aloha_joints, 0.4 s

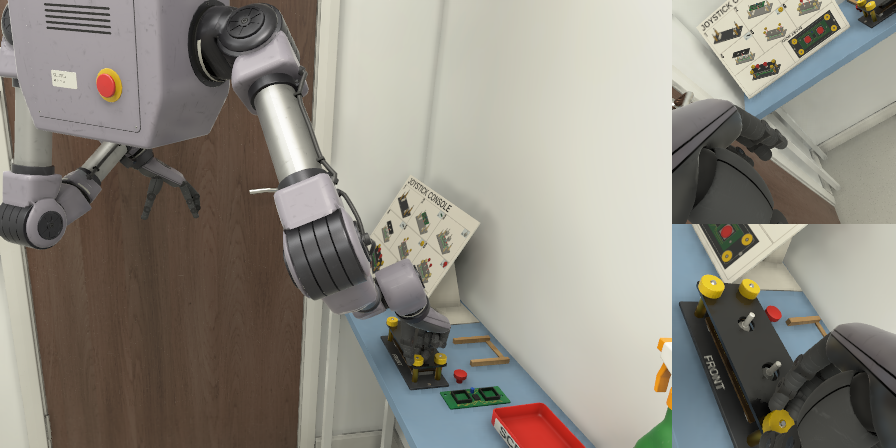R joints -42 36 104 -3 -30 51, 253 -464 864, -1 0 -100, 95 -30 -1, 16, tips 16 31 124, 22 62 125, 5 64 125, -11 40 58, -27 39 53. L joints -17 -2 139 25 -94 -38, 320 190 1018, 0 -1 -100, -70 72 0, 96, tips 15 12 123, 26 -105 124, 5 -106 125, -16 -106 122, -40 -102 103. Torso joints 615. Base. Camera -721 -684 1484, 87 37 -34, 41 -91 6
[-0.303, -0.026, 2.429, 0.434, -1.645, -0.672, 1.00, 0.015, 0.012, 0.123, 0.026, -0.105, 0.124, 0.005, -0.106, 0.125, -0.016, -0.106, 0.122, -0.040, -0.102, 0.103, -0.741, 0.625, 1.817, -0.050, -0.530, 0.897, 0.17, 0.016, 0.031, 0.124, 0.022, 0.062, 0.125, 0.005, 0.064, 0.125, -0.011, 0.040, 0.058, -0.027, 0.039, 0.053, 0.615, 0.000, 0.000, 0.000]

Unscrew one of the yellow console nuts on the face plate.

[-0.302, -0.031, 2.429, 0.430, -1.646, -0.675, 1.00, 0.015, 0.012, 0.123, 0.026, -0.105, 0.124, 0.005, -0.106, 0.125, -0.016, -0.106, 0.122, -0.040, -0.102, 0.103, -0.784, 0.875, 1.826, 0.809, -0.324, -0.131, 0.02, 0.016, 0.050, 0.118, 0.021, 0.054, 0.122, 0.005, 0.056, 0.121, -0.011, 0.041, 0.057, -0.027, 0.040, 0.051, 0.615, 0.000, 0.000, 0.000]
